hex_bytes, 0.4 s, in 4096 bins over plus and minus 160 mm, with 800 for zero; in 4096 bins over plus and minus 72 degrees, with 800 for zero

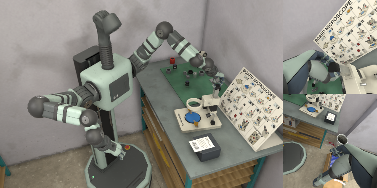R -170 955 754, -32 88 36, 93 35 -3, 81, tips 13 -10 103, 18 89 104, 3 90 105, -11 90 102. L 395 954 1201, -2 100 0, -83 -2 -55, 27, tips 14 -20 105, 20 -59 105, 4 -58 106, -8 -34 49. Base. Camera 1209, -2 64 77, 100 4 0

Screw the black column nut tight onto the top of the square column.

8058018008008008000008008008008008008008008008008008008008017FE8047FB7F0D67D977F582180E7FF7E08078097EA7FF8007F37EC800800800
